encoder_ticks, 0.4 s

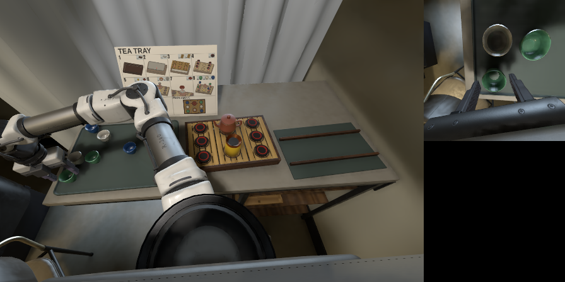R joints -17 92 -97 86 -88 83 -95, 525 499 51, 0 1 -100, 31 -95 -1, 60. Torso joints 626. Base. Camera 242 -5 607, 58 -4 -82, -6 -100 0
1850,3093,949,3027,1050,2994,967,60,626,0,0,2048

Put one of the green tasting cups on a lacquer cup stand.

1849,3084,940,3025,1041,2984,966,60,626,0,0,2048
